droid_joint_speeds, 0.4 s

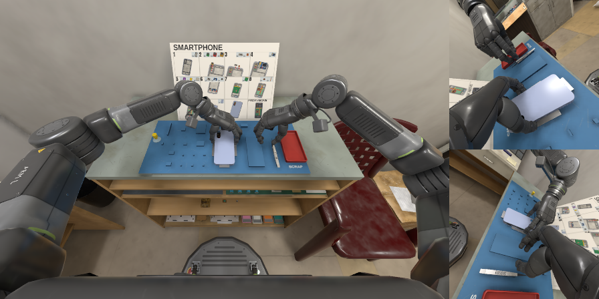R joints 63 49 -53 107 91 -74 -26, 445 -151 83, 0 0 -100, 26 97 0, 26, tips 15 26 124, 24 67 125, 6 68 125, -10 40 66, -22 39 60. L joints 78 26 -80 84 100 -62 -38, 484 -1 35, -1 -1 -100, 0 100 -1, 70, tips 15 -4 125, 23 -89 125, 6 -89 125, -10 -42 58, -21 -41 53. Torso joints 291. Base. Head 0 50. Camera 90 -1 493, 61 0 -79, 0 -100 0

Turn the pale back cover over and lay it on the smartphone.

[0.00, 0.00, 0.00, 0.00, 0.00, 0.00, 0.00, 0.73, 0.000, 0.000, 0.000, 0.000, 0.000, 0.000, 0.000, 0.000, 0.000, 0.000, 0.000, 0.000, 0.000, 0.000, 0.000, -0.04, -0.05, 0.04, -0.16, 0.12, -0.08, -0.09, 0.43, 0.000, 0.000, 0.000, 0.000, 0.000, 0.000, 0.000, 0.000, 0.000, 0.000, 0.000, 0.000, 0.000, 0.000, 0.000, 0.000, 0.000, 0.000, 0.000, 0.00, 0.00]
